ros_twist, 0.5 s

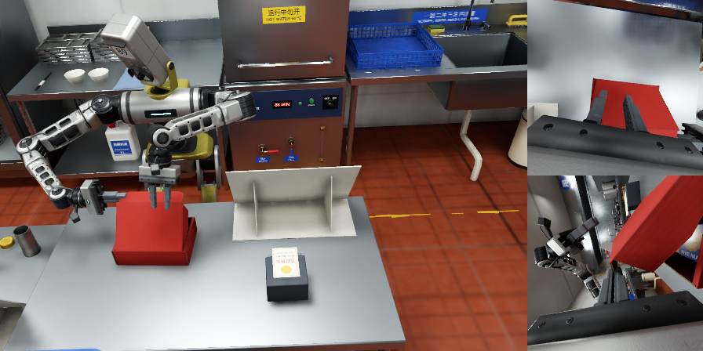R 448 -93 976, 8 100 0, 6 0 -100, 2. L 553 56 1025, 36 -10 -93, -18 -98 3, 30. Base. Camera 1526 370 1867, -79 0 -61, 3 100 -5

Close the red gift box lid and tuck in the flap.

right_twist: {linear: {x: 0.005, y: 0.000, z: -0.020}, angular: {x: -0.06, y: -0.67, z: 0.00}}
right_gripper: {position: 0.000}
left_twist: {linear: {x: 0.095, y: -0.102, z: -0.177}, angular: {x: 0.06, y: 0.05, z: 0.17}}
left_gripper: {position: 0.030}
cmd_vel: {linear: {x: 0.000, y: 0.000}, angular: {z: 0.000}}
